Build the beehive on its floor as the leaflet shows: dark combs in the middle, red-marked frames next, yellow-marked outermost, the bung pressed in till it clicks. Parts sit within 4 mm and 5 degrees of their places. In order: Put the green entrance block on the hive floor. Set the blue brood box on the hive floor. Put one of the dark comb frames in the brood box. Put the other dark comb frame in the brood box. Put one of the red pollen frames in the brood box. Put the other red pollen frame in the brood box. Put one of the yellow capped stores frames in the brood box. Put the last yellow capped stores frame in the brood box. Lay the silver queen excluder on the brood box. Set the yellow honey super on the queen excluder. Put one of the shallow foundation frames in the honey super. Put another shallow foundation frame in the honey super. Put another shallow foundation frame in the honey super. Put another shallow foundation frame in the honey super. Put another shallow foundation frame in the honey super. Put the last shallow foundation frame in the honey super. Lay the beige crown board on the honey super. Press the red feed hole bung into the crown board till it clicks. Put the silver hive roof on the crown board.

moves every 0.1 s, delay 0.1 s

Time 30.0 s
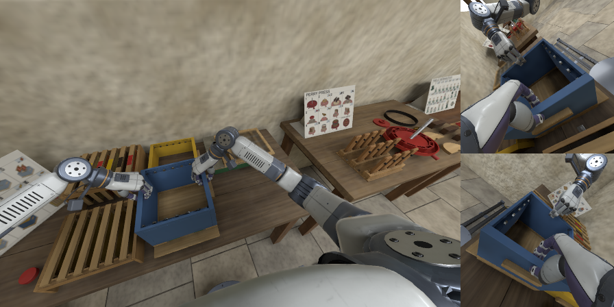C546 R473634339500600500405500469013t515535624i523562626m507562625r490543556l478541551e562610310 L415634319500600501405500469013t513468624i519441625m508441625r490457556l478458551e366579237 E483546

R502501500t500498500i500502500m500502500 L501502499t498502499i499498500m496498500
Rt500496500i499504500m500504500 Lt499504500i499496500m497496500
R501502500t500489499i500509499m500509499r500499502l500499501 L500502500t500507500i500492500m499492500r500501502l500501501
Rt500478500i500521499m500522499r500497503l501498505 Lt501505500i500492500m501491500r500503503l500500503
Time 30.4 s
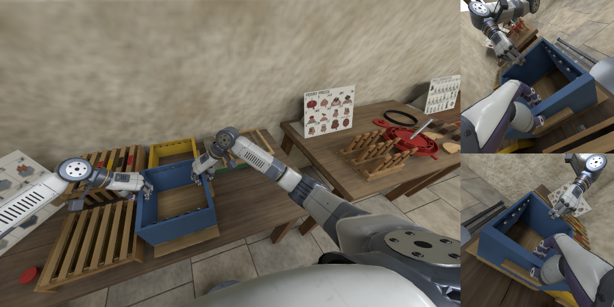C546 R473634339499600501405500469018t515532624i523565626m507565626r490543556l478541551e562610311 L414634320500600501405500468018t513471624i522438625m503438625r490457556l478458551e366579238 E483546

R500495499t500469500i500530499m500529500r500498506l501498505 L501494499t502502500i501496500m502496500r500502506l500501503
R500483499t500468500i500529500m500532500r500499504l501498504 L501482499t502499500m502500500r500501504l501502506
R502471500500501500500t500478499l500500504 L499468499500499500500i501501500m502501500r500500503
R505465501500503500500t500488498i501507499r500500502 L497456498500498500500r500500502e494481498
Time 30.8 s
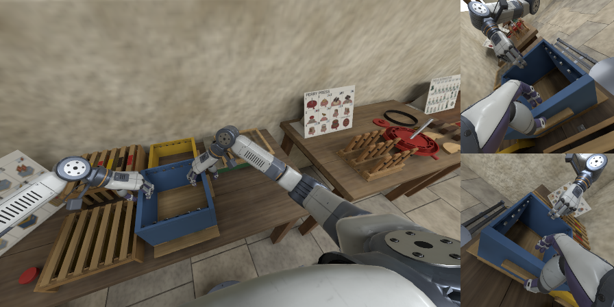C546 R473631339500600501405500469082t515500625i523597626m507596626r490540561l479539556e562609311 L415631319500600501405500469029t514476624i523432626m505431626r490460561l478460555e366578237 E483546

R510468502500507500500i501503499r500500502l500500503 L492455493501494501500t500499500r500500502l500500502
R515479503500512500500r500500502 L485462486501490502500r500500502
R519489502500516500500r500500502 L479476480502486502500r500500502
R521493503500518500500r500500502 L475488477503483502500r500500502
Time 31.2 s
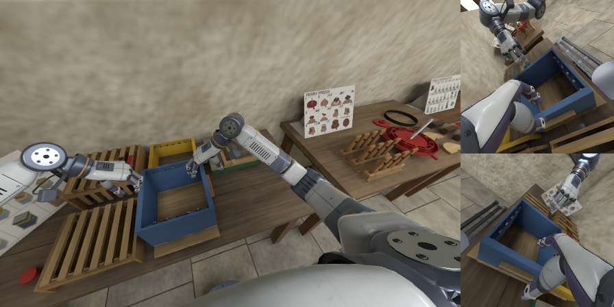C546 R477619340500600501402500479096t515488623i524605625m507607625r490540564l478539559e565606313 L411614316498600502408499461027t515474624i523432626m506432626r490460564l478461559e362570232 E483546

R522495503500519500500 L473497475503481502500
R521495504500519500500 L472500475503481502500
R521496504499519500500 L472501475503481502500
R521496504500519500500 L472500475503481502500
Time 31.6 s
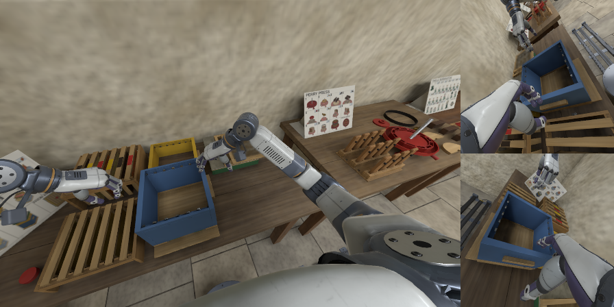C546 R485617341500600501400500502096t515488623i524606624m507607625r490540566l478539560e574607310 L402611308495600505419499441027t515474624i524432626m506432626r490460566l478461559e359563214 E483546

R521496503500519500500 L473500476502481502500
R521495503500519500500 L474500476502482502500
R521496504500519500500 L478500480502485502500
R520496504500519499500 L484500485502489502500
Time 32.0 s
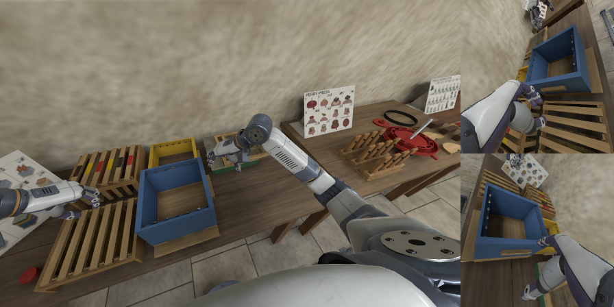C546 R495615343499600501405499533096t515488623i524606624m507607625r490540566l478539560e582607306 L388611297490599507441499419027t515474624i524432626m506432626r490460566l478461559e361554196 E483546

R520496504499519499500 L490500491501493501500
R520496504499519500500
R520496504500519500500
R521496504500519500500
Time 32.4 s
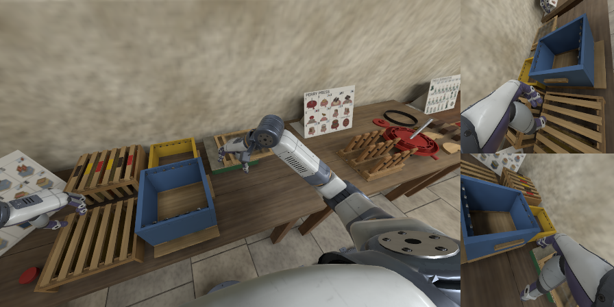C546 R503613344499600500418499557096t515488623i524606624m507607625r490540566l478539560e588607303 L384611292487599507450500413027t515474624i523432626m506432626r490460566l478461559e363549190 E483546

R521496504500519499500
R521496503500519499500
R521495503500519500500
R522495504500519500500
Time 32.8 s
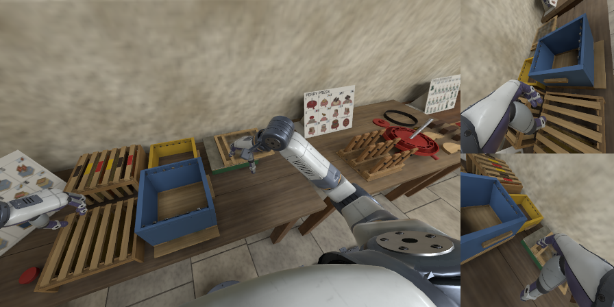C546 R511612346500600500434500575096t515488623i524606624m507607625r490540566l478539560e592607300 L384611292487599507450500413027t515474624i524432626m506432626r490460566l478461559e363549190 E483546

R521496504500518500500
R521496504500518499500
R518496503499515499500
R514497502499511500500
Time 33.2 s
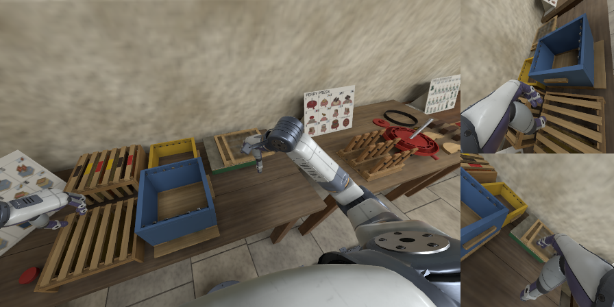C546 R520610347499600500457499590096t515488623i524606624m507607625r490540566l478539560e595607298 L384611292487599507450500413027t515474624i523432626m506432626r490460566l478461559e363549190 E483546

R508499501500507500500
hold
R500500500
hold
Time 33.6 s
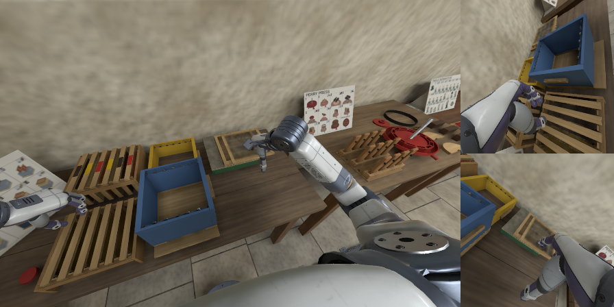C546 R525609348500600500471500596096t515488623i524606624m507607625r490540566l478539560e596606297 L384611292487599507450500413027t515474624i523432626m506432626r490460566l478461559e363549190 E483546

hold
R500500500
B500501499
B500505492
B499513481
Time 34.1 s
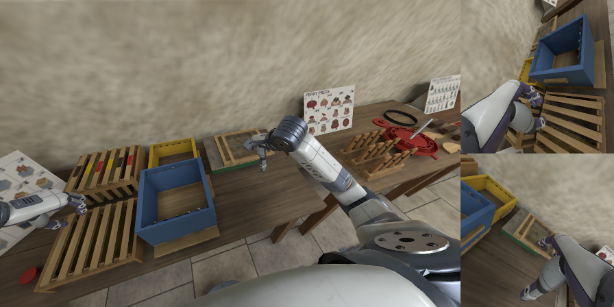C546 R525609348500600500471500596096t515488623i524606624m507607625r490540566l478539560e596606297 L384611292487599507450500413027t515474624i523432626m506432626r490460566l478461559e363549189 E483546

B499521469
B499529458
B498536447
B496542438
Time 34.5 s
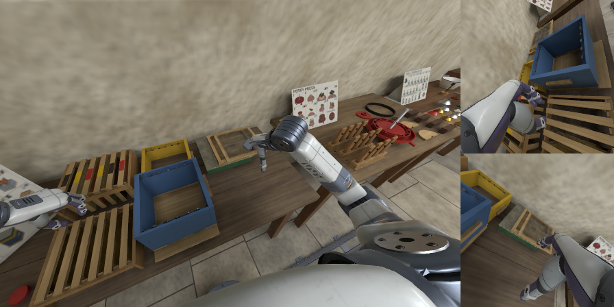C546 R525609348500600500471500596096t515488623i524606624m507607625r490540566l478539560e596606300 L384611292487599507450500413027t515474624i523432626m506432626r490460566l478461559e365549188 E483546

B493546432
B491550427
B488552424
B484552422
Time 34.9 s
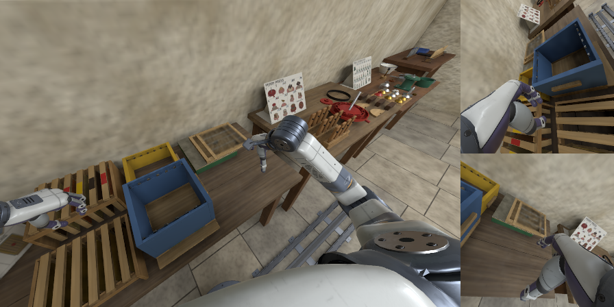C546 R525609348499600500471500596096t515488623i524606624m507607625r490540566l478539560e596606302 L384611292487599507450500413027t515474624i523432626m506432626r490460566l478461559e366549187 E483546

B481550423
B479547426
B478542430
B478537437
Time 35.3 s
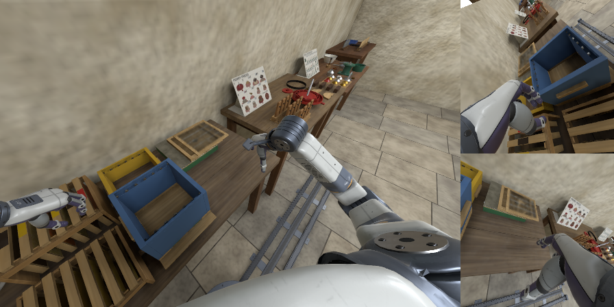C546 R525609348500600500471500596096t515488623i524606624m507607625r490540566l478539560e596606302 L384611292487599507450500413027t515474624i524432626m506432626r490460566l478461559e365549188 E483546

B480531445
B482525454
B486518465
B490512476
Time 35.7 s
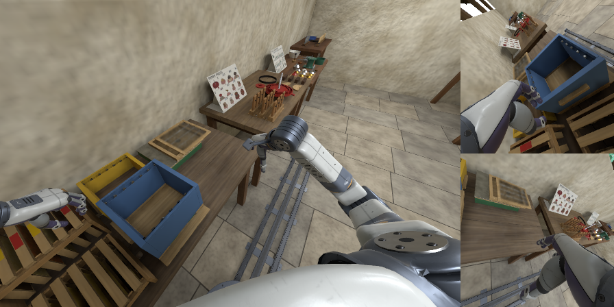C546 R525609348500600500471500596096t515488623i524606624m507607625r490540566l478539560e596606300 L384611292487599507450500413027t515474624i523432626m506432626r490460566l478461559e364549189 E483546

B495505489
hold
hold
hold
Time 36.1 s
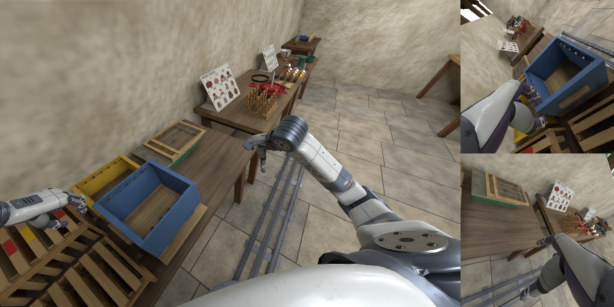C546 R525609348500600500471500596096t515488623i524606624m507607625r490540566l478539560e596606297 L384611292487599507450500413027t515474624i523432626m506432626r490460566l478461559e363549190 E483546

hold
hold
hold
E504500
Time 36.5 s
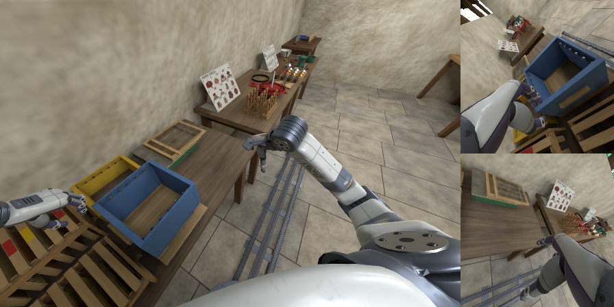C546 R525609348500600500471500596096t515488623i524606624m507607625r490540566l478539560e596606297 L384611292487599507450500413027t515474624i523432626m506432626r490460566l478461559e363549190 E483546

E522500
E552500
E587500
E615500
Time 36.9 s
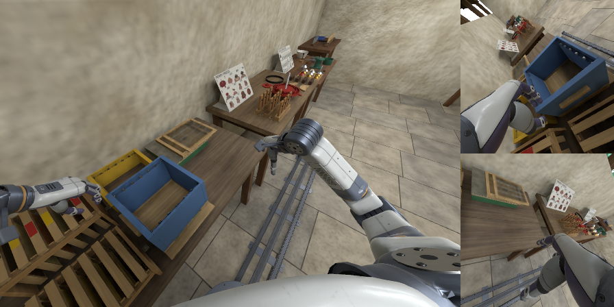C546 R540609344500600500483500599096t515488623i524606624m507607625r490540566l478539560e604606285 L393611306488599509440500420027t515474624i523432626m506432626r490460566l478461559e359549207 E490546

E631500
E633500
E618500
E589500
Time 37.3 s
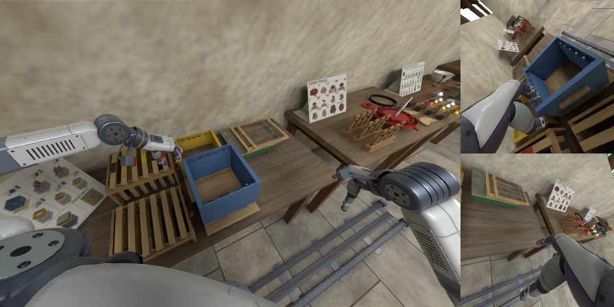C546 R594609306500600500537500593096t515488623i524606624m507607625r490540566l478539560e618606222 L449611350495599514407500463027t515474624i524432626m506432626r490460566l478461559e369549283 E521546

E553500
hold
hold
hold
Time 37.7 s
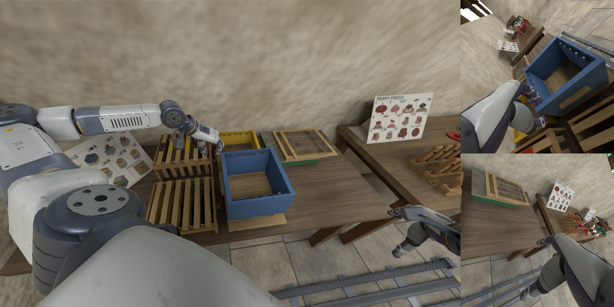C546 R610609281500600500557500582096t515488623i524606624m507607625r490540566l478539560e614606194 L480611358498599515401500486027t515474624i524432626m506432626r490460566l478461559e386549312 E535546

hold
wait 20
L496505507500500499500
L490511516500501497500
L483518527501501495500
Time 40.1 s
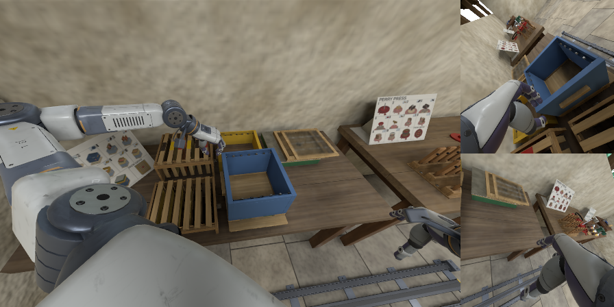C546 R610609280500600500558500581096t515488623i524606624m507607625r490540566l478539560e613606193 L481611359498599515401500487027t515474624i523432626m506432626r490460566l478461559e387549313 E536546

L479522535501501494500
L476523541501501495500
L475522543501501496500
L475520545
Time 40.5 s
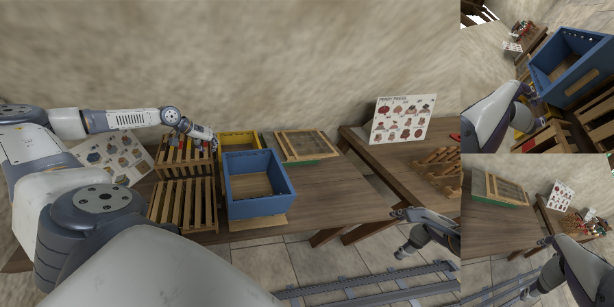C546 R611609280500600500558500581096t515488623i524606624m507607625r490540566l478539560e613606193 L473620373506599515401508489027t515474624i524432626m506432626r490460566l478461559e387550314 E536546

L475519545
L475517544
L475517544
L476519543
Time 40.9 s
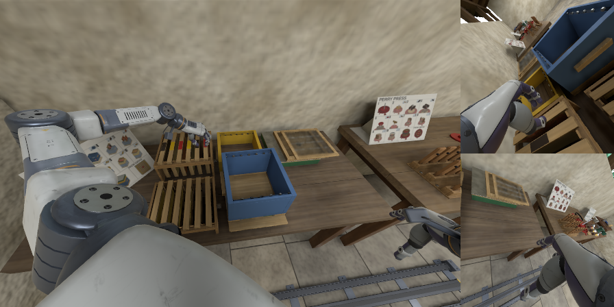C546 R610609280500600500558500581096t515488623i524606624m507607625r490540566l478539560e613606193 L462628391508598516401510489027t515474624i523432626m506432626r490460566l478461559e392557320 E536546

L478523538
L485528527
L491531515
L497526506
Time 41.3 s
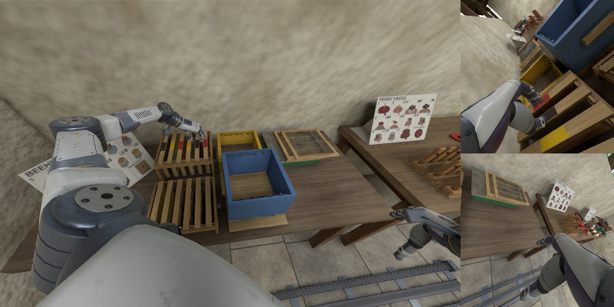C546 R610609280500600500558500581096t515488623i524606624m507607625r490540566l478539560e613606193 L454637407509598515401510490027t515474624i523432626m506432626r490460566l478461559e401566327 E536546

L499518501
L500508500
hold
L500501500
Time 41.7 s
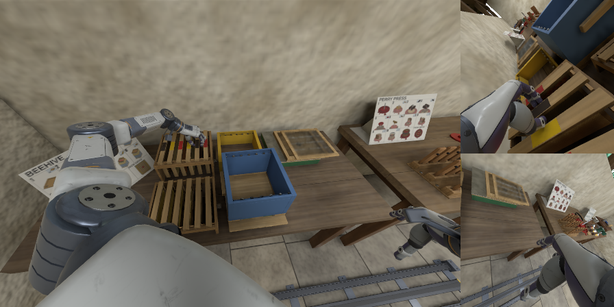C546 R610609280500600500558500581096t515488623i524606624m507607625r490540566l478539560e613606193 L453645408508598516401510489027t515474624i523432626m506433625r490460566l478461559e404571329 E536546

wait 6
Lt500495500i500505500m500504500
L500502500m500505500
Li500506500m500505500
Lt500499500i500501500m500501500
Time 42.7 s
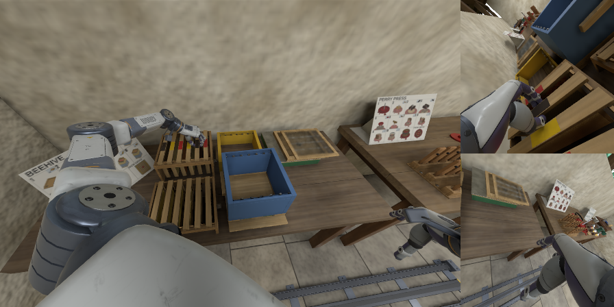C546 R610609280500600500558500581096t515488623i524606624m507607625r490540566l478539560e613606193 L453646408508598516401510489022t515472625i524435626m506435625r490460566l478461559e404571329 E536546

L500501501t501492498i499504499m500503499r500500499
L500499501t502485495i499507497m500506497r500500497l501500497
L500491501t502480494i499510497m500508497
L500478500t502482494m500508496r500500497e493486497
L500461500t502482494m499509496r500500497l501499498e490480497
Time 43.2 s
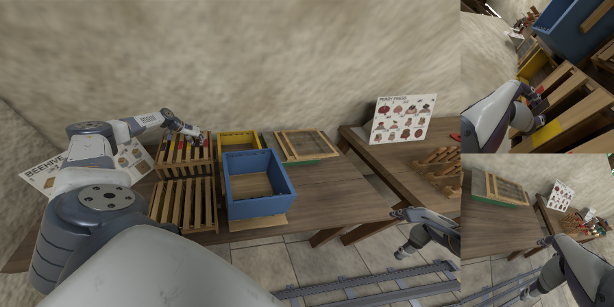C546 R610609280500600500558500581096t515488623i524606624m507607625r490540566l478539560e613606192 L453645408508598516401510490019t515471624i524436625m506436625r490460563l479461557e404570329 E536546

L500450500i498510497l501499498
L500444500m499508497r500500497l500500498
L500443500l500500498
L500443500r500499497l500500498
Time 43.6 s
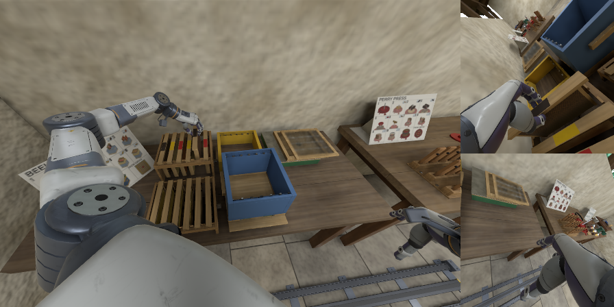C546 R610609280500600500558500581096t515488623i524606624m507607625r490540566l478539560e613606193 L453626408508598516401510489019t515470624i523437626m506437625r490460560l479460555e399562327 E536546

L502444499
L509448492l500499498
L518453484
L529464475499499500500r500499499
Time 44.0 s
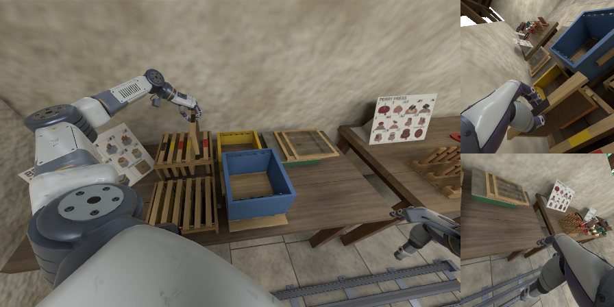C546 R611609280500600500558500581096t515488623i524606624m507607625r490540566l478539560e613606193 L454603407508598516401510489019t515470624i523437626m506436625r490459557l479460552e397557325 E536546

L537476469
L541485464
L542490463t501482495r499499499l500499499
L542494463
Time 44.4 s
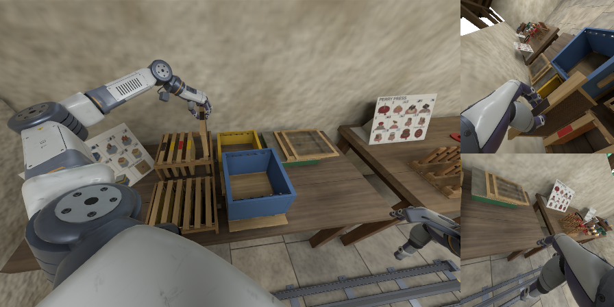C546 R610609280500600500558500581096t515488623i524606624m507607625r490540566l478539560e613606193 L468592395507598516401509488019t515470624i523437626m506436625r490458557l478459551e394554322 E536546

L543497463500500499500
L543499463
L543500463
L542499463e509502511
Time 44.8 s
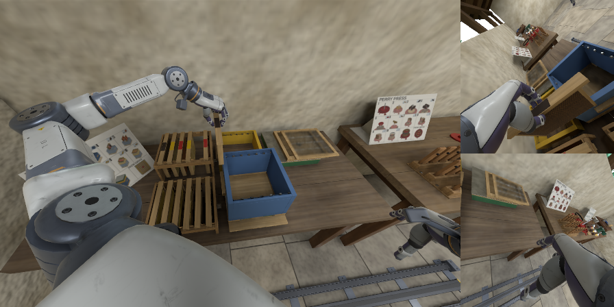C546 R610609280500600500558500581096t515488623i524606624m507607625r490540566l478539560e613606193 L486590380508598516401510488019t514470624i523437626m506436625r490458556l478458551e394554322 E536546

L543499463e514502514
L542499463
L542500463
L541500464
